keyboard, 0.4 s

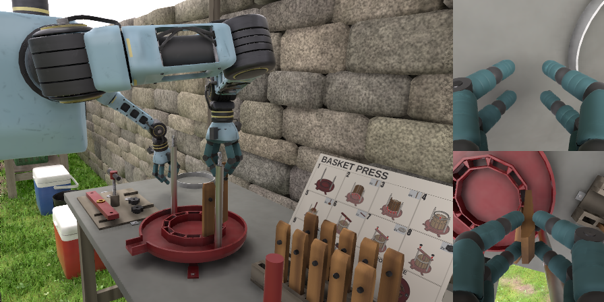R -3 258 892, 3 100 -3, 85 -4 -52, 7, tips 19 -12 131, 19 12 131, -19 12 131, -19 -12 132. L -230 429 1352, 16 97 20, 62 -26 74, 26, tips 19 21 131, 19 -21 131, -19 -21 131, -19 21 131. Base. Camera 493, 1 22 98, 100 -3 0

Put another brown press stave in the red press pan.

R> a1 f3 w1 q1 x7
